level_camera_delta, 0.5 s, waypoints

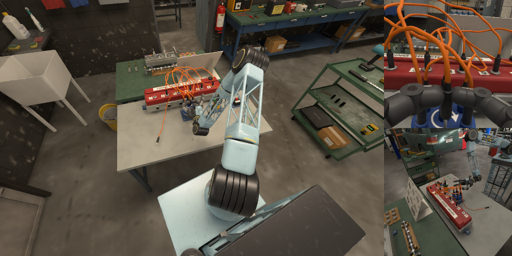R -12 782 820, -24 4 97, 97 -1 25, 7, tips 0 -17 156, 30 95 176, 0 13 159, -30 95 176. Base. Camera 975, 0 81 59, 100 0 0

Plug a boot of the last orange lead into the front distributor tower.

R499513501500500500493t500516490i500500500m500471480r500500500 B500500500
